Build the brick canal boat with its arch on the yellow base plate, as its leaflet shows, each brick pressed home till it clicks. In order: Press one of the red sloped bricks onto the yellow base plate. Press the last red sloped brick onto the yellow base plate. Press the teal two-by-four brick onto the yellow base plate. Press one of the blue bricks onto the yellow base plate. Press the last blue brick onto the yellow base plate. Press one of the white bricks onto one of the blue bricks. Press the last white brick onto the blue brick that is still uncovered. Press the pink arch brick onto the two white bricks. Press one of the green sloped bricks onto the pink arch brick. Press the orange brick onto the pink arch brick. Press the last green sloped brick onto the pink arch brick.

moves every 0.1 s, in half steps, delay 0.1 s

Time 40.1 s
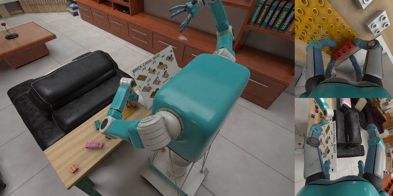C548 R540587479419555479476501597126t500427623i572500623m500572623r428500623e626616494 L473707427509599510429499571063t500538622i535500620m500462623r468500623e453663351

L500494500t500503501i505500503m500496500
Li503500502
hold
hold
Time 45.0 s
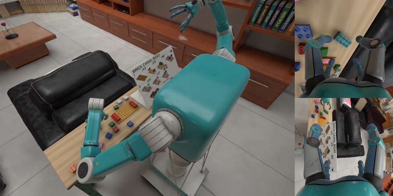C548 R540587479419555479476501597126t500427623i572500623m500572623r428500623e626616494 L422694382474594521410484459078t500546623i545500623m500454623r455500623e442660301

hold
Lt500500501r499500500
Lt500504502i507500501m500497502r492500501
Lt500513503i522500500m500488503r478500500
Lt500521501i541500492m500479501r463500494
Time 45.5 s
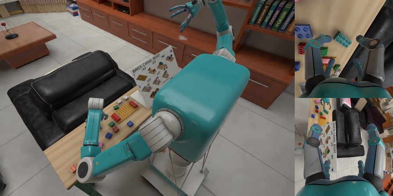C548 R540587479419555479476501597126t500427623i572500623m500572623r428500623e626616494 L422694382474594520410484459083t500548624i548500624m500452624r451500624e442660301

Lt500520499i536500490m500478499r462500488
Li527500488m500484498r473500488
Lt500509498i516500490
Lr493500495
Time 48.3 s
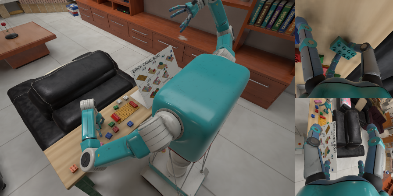C548 R540587479419555479476501597126t500427623i572500623m500572623r428500623e626616494 L418709386496599510408500461028t500523624i593500611m500481624r405500610e441662312

Lt500485490i500500499m500527482r502500502
Lt500478484i497500502m500537471r505500504
L502480499t500476485i496500503m500533475r507500505
L502456499t500475485i496500503r506500505
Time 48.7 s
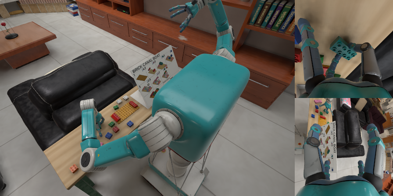C548 R540587479419555479476501597126t500427623i572500623m500572623r428500623e626616494 L418709386496599510408500461025t500522623i589500615m500483622r408500612e441662312

L516438508503512508500m500533477r506500504
L538434522507532520500t500476486i499500500r506500504
L554442531510546527500
L563456534510552532500m500533476r505500503
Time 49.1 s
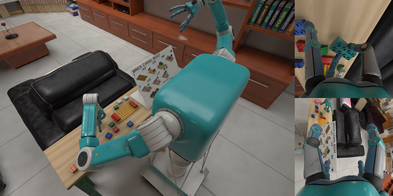C548 R540587479419555479476501597126t500427623i572500623m500572623r428500623e626616494 L423696389488598515403492475025t500521622i584500618m500483622r415500617e439659311

L565470537506556530500
L565478540499560520500
L565486540493562510500i503500498r503500501
L565492540487562502500
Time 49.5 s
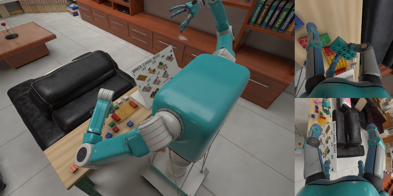C548 R540587479419555479476501597126t500427623i572500623m500572623r428500623e626616494 L436691398479595525405475517025t500521622i581500620m500483622r419500620e438657314

L563498541481558491500
L560504541476552480500r504500502
L555514537475546476500
L549526534479540478500
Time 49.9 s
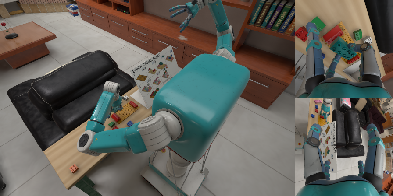C548 R540587479419555479476501597126t500427623i572500623m500572623r428500623e626616494 L450692406497599516419488558025t500521622i581500620m500483622r423500621e437654327

L535534522487528485500
L516534508
L503522500
L500508500
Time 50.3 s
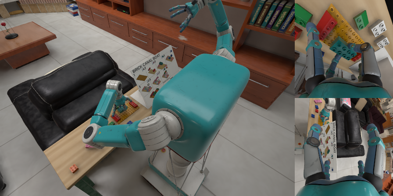C548 R540587479419555479476501597126t500427623i572500623m500572623r428500623e626616494 L456699410508599507430501571025t500521622i581500620m500483622r425500622e439655336

hold
hold
L500496497i506500496r498500499
Lr488500493
Lr486500492
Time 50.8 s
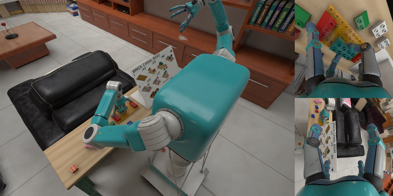C548 R540587479419555479476501597126t500427623i572500623m500572623r428500623e626616494 L456700410508599507429500571025t500521622i582500619m500483622r425500622e440656335

Li505500496r486500491
Li505500496r488500491
Li505500496r490500492
Li505500496r492500493
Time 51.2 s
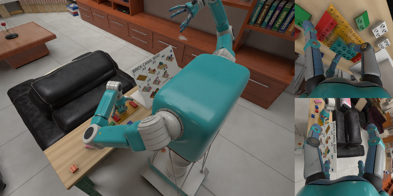C548 R540587479419555479476501597126t500427623i572500623m500572623r428500623e626616494 L456700410508599507429500571025t500521622i585500617m500483622r411500614e440656335

hold
Li505500496
hold
hold
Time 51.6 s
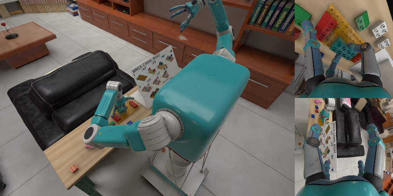C548 R540587479419555479476501597126t500427623i572500623m500572623r428500623e626616494 L456700410508599507429500571025t500521622i587500616m500483622r402500606e440656335

L502500499500502500500
L500506497
L500512497
L502516499
L500514500
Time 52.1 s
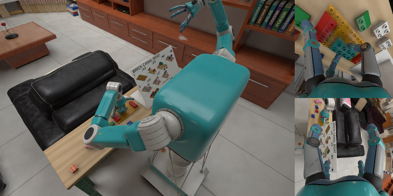C548 R540587479419555479476501597126t500427623i572500623m500572623r428500623e626616494 L456702410508599507430500571025t500521622i587500616m500483622r402500606e440656335

L500510500
L500506500
L502504499
L502502499
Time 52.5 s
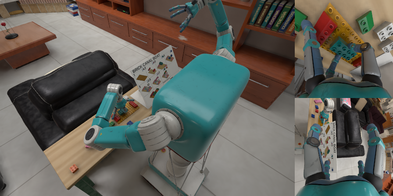C548 R540587479419555479476501597126t500427623i572500623m500572623r428500623e626616494 L456705410508599507430500571025t500521622i587500616m500483622r402500606e441657335

L502502499
hold
L500500500
L500500500
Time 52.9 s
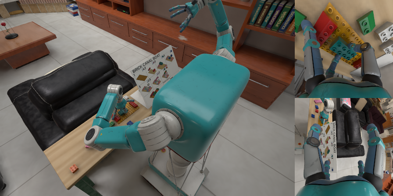C548 R540587479419555479476501597126t500427623i572500623m500572623r428500623e626616494 L456706410508599507430500571025t500521622i587500616m500483622r402500606e441658335

L502502499
L502506499
L502512499
L500522497
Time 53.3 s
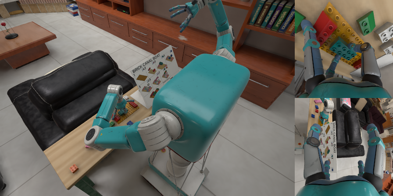C548 R540587479419555479476501597126t500427623i572500623m500572623r428500623e626616494 L456707410508599508430500571025t500521622i587500616m500483622r402500606e441658335

L500530497
L500530497
hold
Li505500496
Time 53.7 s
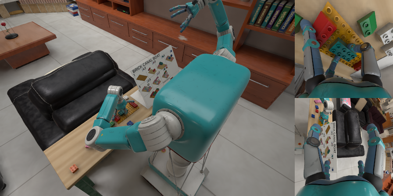C548 R541587478419554479476500597126t500427623i572500623m500572623r428500623e626616494 L456709410507599508430499571025t500520621i588500615m500482622r402500606e442659334

hold
L502508496i505500496
L502496496i505500496
L500496497i505500496
Li505500496
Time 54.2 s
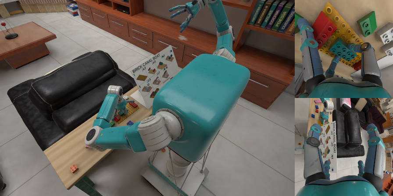C548 R540587479419555479476501597126t500427623i572500623m500572623r428500623e626616494 L456708410508599508430500571025t500521622i591500613m500482622r402500606e441658334

hold
L502498499
Lt500482491i503500497m500527484
L502496499t500494498i501500499m500510496
Lt500501500i499500501m500499500
L502494499t500502500i499500501m500498500
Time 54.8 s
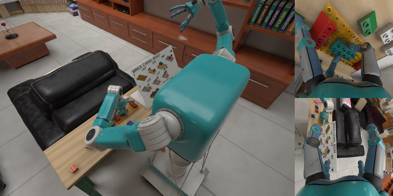C548 R540587479419555479476501597126t500427623i572500623m500572623r428500623e626616494 L456708410508599507430500571026t500521622i595500609m500482622r402500606e441658334

L502488499t500503500m500497500
L500470500t500503500m500497500
L499450496502502503500t500508500i501500499m500491500r501500501
L495442479509516513500t500506500m500491500r501500502e483482476
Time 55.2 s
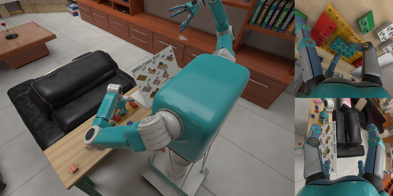C548 R540587479419555479476501597126t500427623i572500623m500572623r428500623e626616494 L456704410508599508430500571034t500525622i594500610m500478623r402500606e441657335

L490444458515530524500t500503500i502500498e477480447
L484460443519538533500t500500501r502500502
L481478435517544537500t500500501
L480488431509550533500i503500497
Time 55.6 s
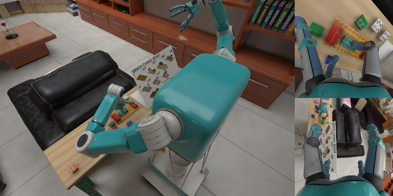C548 R540587479419555479476501597126t500427623i572500623m500572623r428500623e626616494 L453695401491598519450479584046t500530623i594500610m500470623r404500609e436653325

L478492430500554527500r498500498
L476492429491556521500
L475492430483556517500i502500498
L474492428477556509500
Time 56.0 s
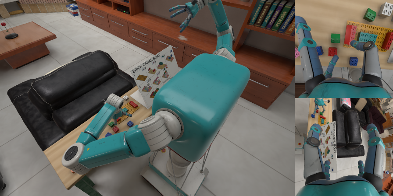C548 R540587479419555479476501597126t500427623i572500623m500572623r428500623e626616494 L448693385481595524493475596047t500530623i594500610m500470623r405500610e432645307

L474492428473556504500
L476490431477548502500
L481490438481538501500
L485492452488526501500
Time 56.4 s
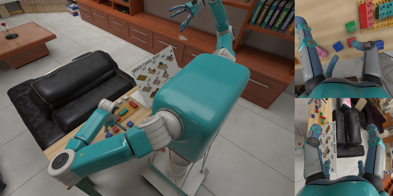C548 R540587479419555479476501597126t500427623i572500623m500572623r428500623e626616494 L442692370485598513531492595047t500530623i594500611m500470623r405500610e431633295

L489496466493516500500
L493496483497508500500
L497496492
hold
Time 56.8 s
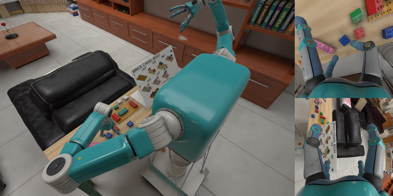C548 R540587479419555479476501597126t500427623i572500623m500572623r428500623e626616494 L440692364486598510541496591047t500530623i594500611m500470623r405500610e432628289

hold
hold
L497512502497502495500
L495528506493504490500
L493538507488506486500
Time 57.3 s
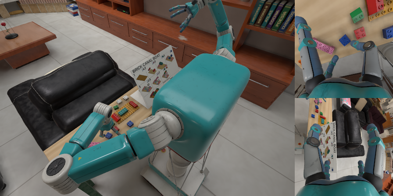C548 R541587479419555479476501597126t500427623i572500623m500572623r428500623e626616494 L440693364487599510541496591047t500530623i594500611m500470623r405500610e432628289

L493540507487506485500
L493542505491504487500
L497542502494504492500
L500534500497502495500
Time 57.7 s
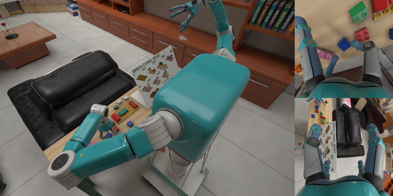C548 R540587479419555479476501597126t500427623i572500623m500572623r428500623e626616494 L438702365498600501545500590047t500530623i594500611m500470623r405500610e431634294

L502524499
L500512497
hold
hold
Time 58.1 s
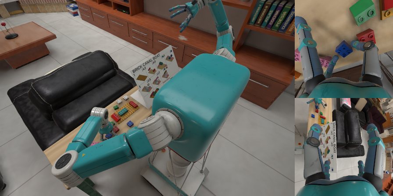C548 R540587479419555479476501597126t500427623i572500623m500572623r428500623e626616494 L438709365500600500545500589047t500530623i594500611m500470623r405500610e432637295

L500496500
Lt500496500m500503500r499500499
Lt500488500m500511500
Lt500488500
Lt500488500m500511500r498500498
